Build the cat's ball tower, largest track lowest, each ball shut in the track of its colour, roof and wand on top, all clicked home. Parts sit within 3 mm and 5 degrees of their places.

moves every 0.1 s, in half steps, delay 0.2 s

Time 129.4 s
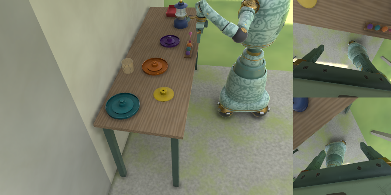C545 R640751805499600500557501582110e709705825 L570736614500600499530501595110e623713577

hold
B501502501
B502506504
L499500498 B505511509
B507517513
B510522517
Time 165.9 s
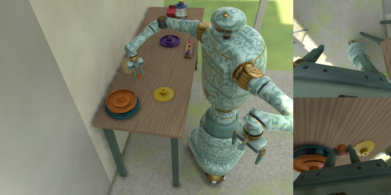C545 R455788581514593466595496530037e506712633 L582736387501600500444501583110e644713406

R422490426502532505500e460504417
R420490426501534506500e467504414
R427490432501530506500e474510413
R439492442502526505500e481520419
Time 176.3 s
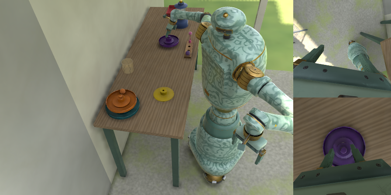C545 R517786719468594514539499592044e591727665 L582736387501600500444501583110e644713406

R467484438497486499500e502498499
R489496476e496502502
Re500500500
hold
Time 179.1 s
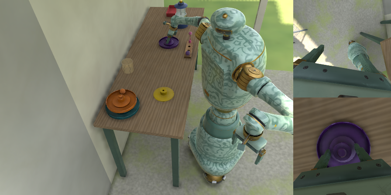C545 R519805722468594511532500595074e584736664 L582736387501600500444501583110e644713406

R500500500500500500490
R500500500500500500490
R500500500500500500490
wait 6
R503500501
hold
hold
hold
R498466496
R494430487
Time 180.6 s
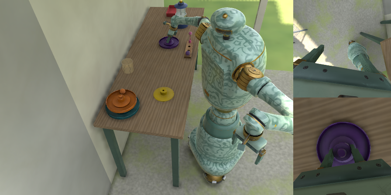C545 R520805722468594511533500594051e584736664 L582736387501600500444501583110e644713406

R483414468e530464504
R472418449e528468503
R460434432e521470502
R455452420
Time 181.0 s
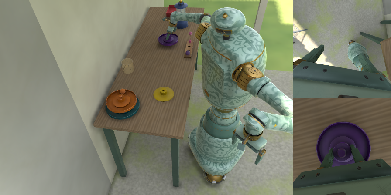C545 R517791717468594512533499594051e590728665 L582736387501600500444501583110e644713406

R451468410
R449480407
R448488405e486490504
R448492405e478494505
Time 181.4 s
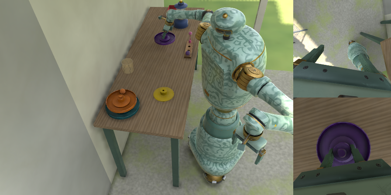C545 R508781700468594512533499594051e591722666 L582736387501600500444501583110e644713406

R448494405e470490507
R449494407e460486509
R449492407499498503500e453486508
R448492405e446486507
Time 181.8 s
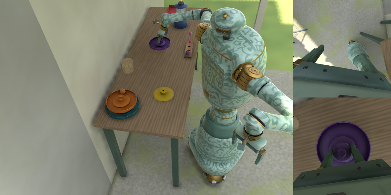C545 R497779679468594512533499594051e584720667 L582736387501600500444501583110e644713406

R451494406e437486507
R451494406e429488504
R449494407e420486499
R449492407e416486494
